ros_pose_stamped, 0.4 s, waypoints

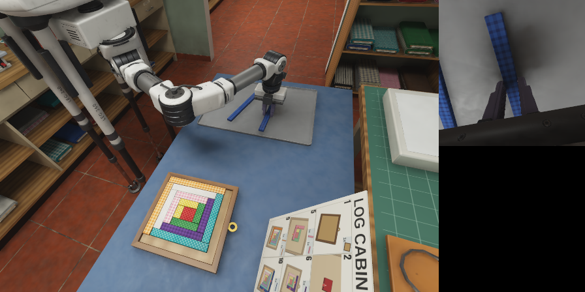R 721 221 25, 0 0 -100, 99 14 0, 20. Base. Camera 958 -429 638, -40 50 -77, 84 54 -9
pose: {position: {x: 0.7210, y: 0.2208, z: 0.0254}, orientation: {x: -0.657, y: -0.754, z: -0.002, w: 0.001}}
gripper: {position: 0.0202}
base: {forward: 0.0000, left: 0.0000, turn_left: 0.000}

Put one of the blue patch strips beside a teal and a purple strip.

pose: {position: {x: 0.7265, y: 0.1790, z: 0.0769}, orientation: {x: -0.650, y: -0.760, z: -0.002, w: 0.001}}
gripper: {position: 0.0002}
